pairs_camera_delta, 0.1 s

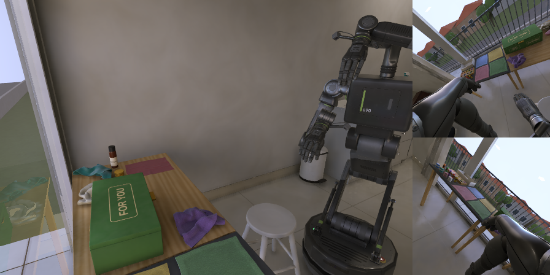R 490 98 1128, -16 97 16, -65 2 -76, 96, tips 15 -12 123, 21 106 124, 4 106 125, -13 107 122, -28 104 102. L 556 -227 982, 1 94 35, 67 -27 69, 96, tips 15 12 123, 21 -106 124, 4 -106 125, -13 -107 122, -28 -104 102. Base. Camera 1419, -1 -94 -35

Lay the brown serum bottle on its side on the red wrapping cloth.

R: position x=+0 y=+0 z=+1 rotation rx=-0.1 ry=+0.0 rz=-0.1 thumb thumb_x=+0 thumb_y=+0 thumb_z=+0 index index_x=+0 index_y=+0 index_z=+0 ring ring_x=+0 ring_y=+0 ring_z=+0 | L: position x=-1 y=+0 z=+1 rotation rx=+0.0 ry=+0.0 rz=-0.1 | base forward=-20 left=-39 turn_left=-0.6
